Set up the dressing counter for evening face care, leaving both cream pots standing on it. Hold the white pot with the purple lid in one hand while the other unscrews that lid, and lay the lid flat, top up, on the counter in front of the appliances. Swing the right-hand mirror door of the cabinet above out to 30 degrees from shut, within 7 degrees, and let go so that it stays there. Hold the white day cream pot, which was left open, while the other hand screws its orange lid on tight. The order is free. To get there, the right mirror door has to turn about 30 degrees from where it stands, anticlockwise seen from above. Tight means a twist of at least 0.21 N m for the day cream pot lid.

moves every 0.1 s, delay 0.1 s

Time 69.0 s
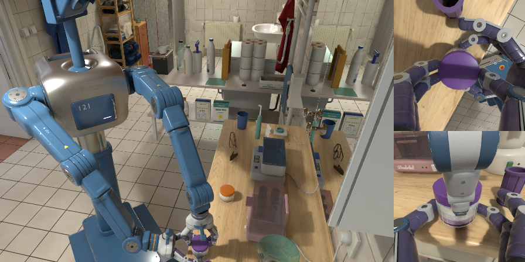C533 R497731411598520499499500400069t500462644i512565647m488532646e397651439 L498722411500600501404500471054t500536645i512465646m488465646e469607468

L496501506501445500500
L496501506500445500500
L496501506500445500500
L496501506500446500500
L496500506500451500500
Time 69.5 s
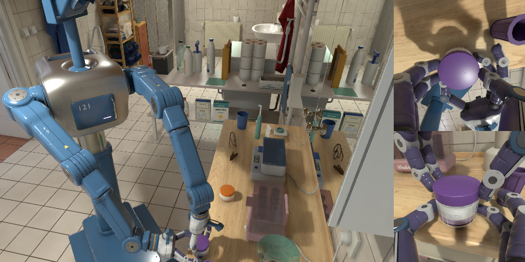C533 R497731411598521499499500400070t500461644i512565647m488532646e397651439 L498722411500600501470501405054t500536645i512465646m488465646e469607468

L497500505500460500500
L497498505500476500500
L497497504
hold
L497499505
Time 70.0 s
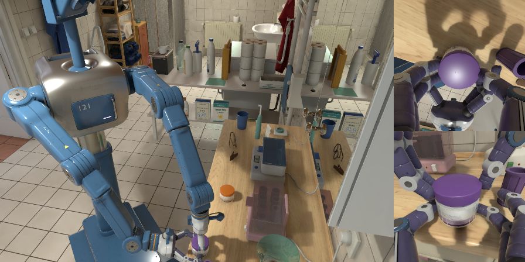C533 R497731411598520499498500400069t500461644i512565647m488531646e398651439 L498721411500600501508501400054t500537645i512465646m488466646e469607468

hold
hold
Rt500501501i500504500m500485497 L496493507500505501500
Ri500501500m500495499 L498486507500512501500
Rt500499500m500501500 L505482513500519500500
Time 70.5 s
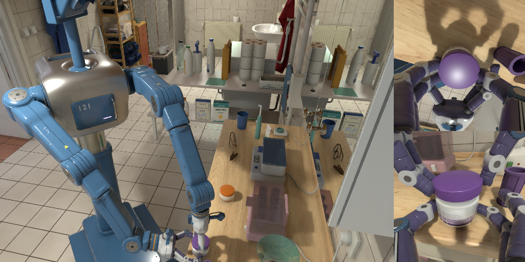C533 R497731411598520499498500400073t500459645i512568647m488530646e397651439 L499718410500600500500500400054t500537645i512465646m488466646e469604469

Rt500499499i500501500m500505500 L512484524501524500500
Rt500497499i500504500m500506500 L522490536501527500500
Rt500481500i500506500m500529500 L530496545501528500500
Ri500505500m500525501 L534500547500528500500
R495494506 L535499548500529500500
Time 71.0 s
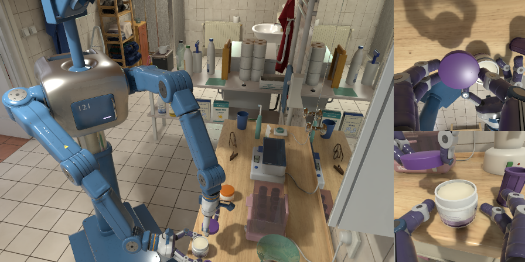C533 R497731411598520499498500400102t500444645i512573647m488554647e398651439 L512714427500600500455500411054t500537645i512465646m488466646e479594477

R492494506t500496500i500499500m500505499 L535499548500531500500
R488493506i500497500 L534499547501530499500
R481492505i500495500 L535503547501531499500
R475491504i500493499 L533509545501529499500
R469490504i500492499 L522523532501520499500
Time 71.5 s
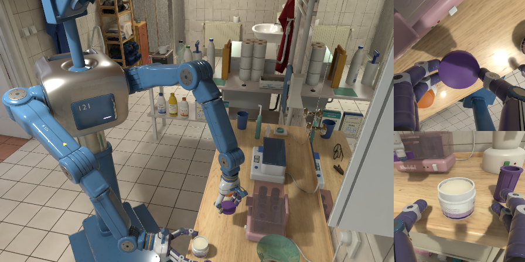C533 R491729411598521498498500400106t500440645i512568647m488559646e398645435 L530716450499600499415499447054t500537645i512465646m488466646e496592493

R465487503500499500500i500492499 L512534520501511499500
R465483502500499500500i500494500 L504533509501504499500
R465480501i500497500 L500524504
R466475502 L498516502
R468470504500499500500 L498511503
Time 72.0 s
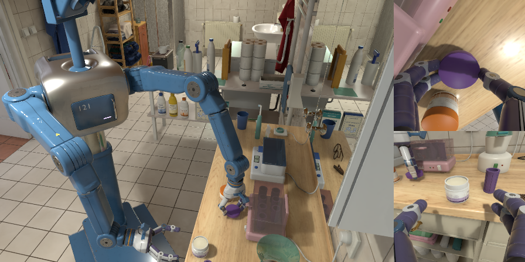C533 R473721411598521498498500400101t500440645i512559646m488559646e398629428 L533731454499600500410500457054t500537645i512465646m488466646e498605492

R471469504 L499505503
R473470503500500499500
R480477503
R486483503501500498500
R493491502
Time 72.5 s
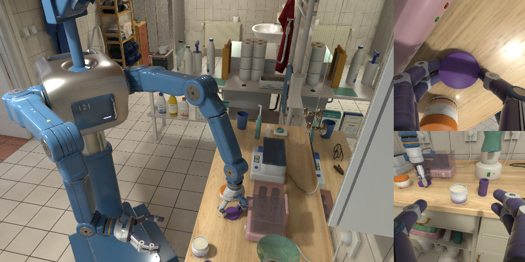C533 R461708412598521498497500400101t500440645i512559646m488559646e396615425 L533732454500600500410500456054t500537645i512465646m488466646e498606491

hold
R499498502500500500500
hold
R500499503
Lt500479495i500517497m500515497
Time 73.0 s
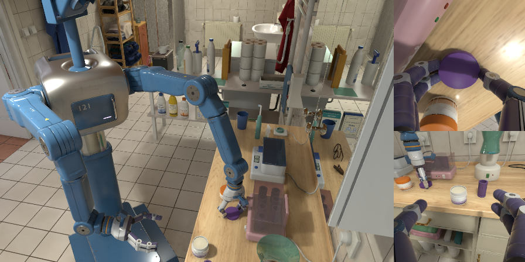C533 R460708411598521497497500400101t500440645i512559646m488559646e396614425 L533732454500600500410500456054t500537645i512465646m488466646e498606491

L500499504t500493499i500506499m500505499
Lt500501500i500499500m500499500
Lt500503500i500497500m500497500
Lt500504500i500495500m500495500
Lt500512500i500487500m500486500
Lt500510500i500486500m500485500
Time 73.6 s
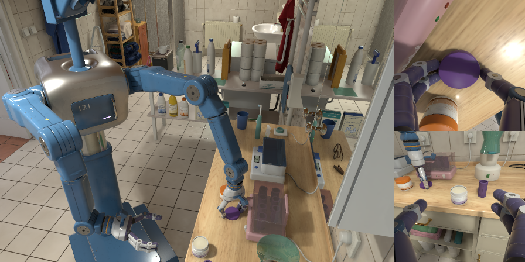C533 R460708412598521497497500400101t500440645i512559646m488559646e396614425 L533733454500600500410500456067t500543645i512459646m488459646e498606491

Lt500506500i500487500m500487500
Li500492500
Lm500499500
L499497503i500498500m500504500
L500489503i500500499
L500478503500499500500i500504500
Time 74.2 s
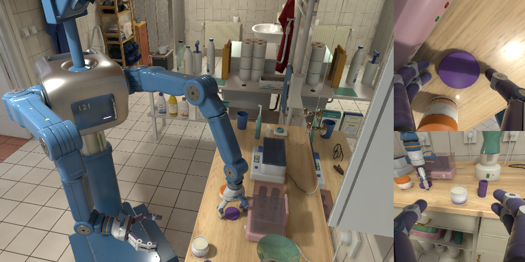C533 R460708412598521497497500400101t500440645i512559646m488559646e396614425 L533732454500600500410500456084t500549645i512446647m488450646e498605491

L497467502498493502500i500505500
L493462501496485506500
L489468498492475510500i500503500
L488481495490468514500
L488491492490464516500
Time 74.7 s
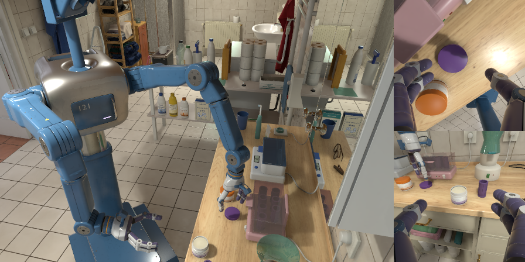C533 R460708412598521497497500400101t500440645i512559646m488559646e396614425 L529717452491599490425487436081t500549645i512451646m488451646e501593500

L488495491490464517500
L486497491491464517500
L485497491492464518500
L486497491493464519500
L487497491493464519500
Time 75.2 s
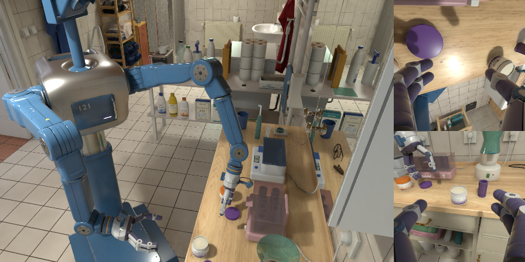C533 R460708412598521497497500400101t500440645i512559646m488559646e396614425 L522715445476590464486460409081t500549645i512452646m488451646e504594505

L486497491495464520500
L484498490496464520500
L483498489498464520500
L483497488499464520500
L482497488500464519500
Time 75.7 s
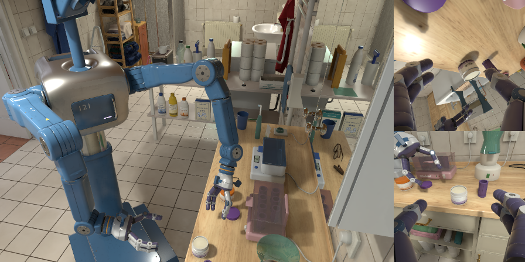C533 R460708412598521497497500400101t500440645i512559646m488559646e396614425 L514714438477579443556463426081t500549645i512452646m488451646e504595505

L481497488502464519500
L480497487503466517500
L478496484504465516500
L477497484505466513500
L477497485505468511500
